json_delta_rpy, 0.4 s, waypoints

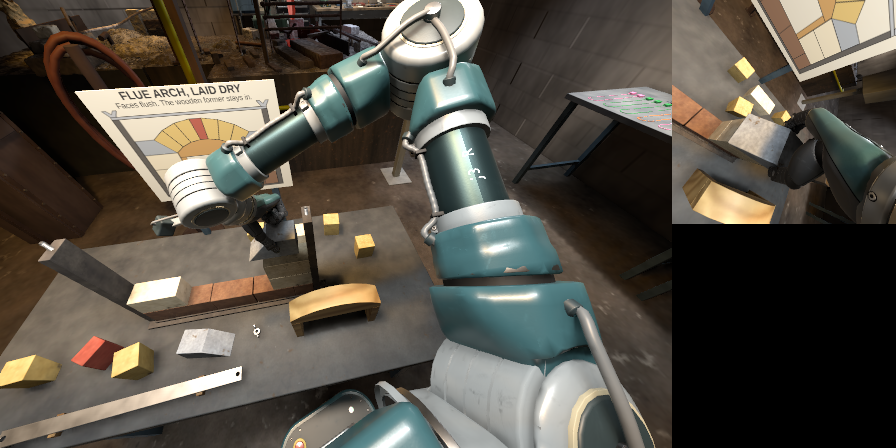R 463 -71 285, -24 -29 -93, 93 -34 -13, 51, tips 16 15 124, 23 81 125, 6 81 125, -10 43 56, -22 42 51. Base. Camera 124 -41 683, 58 -32 -75, -48 -88 0

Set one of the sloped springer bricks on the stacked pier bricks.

{"arm": {"position": {"x": 6.7, "y": -9.9, "z": -22.0}, "rotation": {"roll": 0.5, "pitch": -0.2, "yaw": 0.0}, "grip": 0.38, "thumb": {"thumb_x": 2.8, "thumb_y": 39.6, "thumb_z": -12.2}, "index": {"index_x": -1.9, "index_y": -21.9, "index_z": -4.0}, "middle": {"middle_x": -0.2, "middle_y": -20.9, "middle_z": -6.0}, "ring": {"ring_x": -0.1, "ring_y": 0.2, "ring_z": -0.2}, "little": {"little_x": 0.7, "little_y": -0.8, "little_z": 0.8}}}
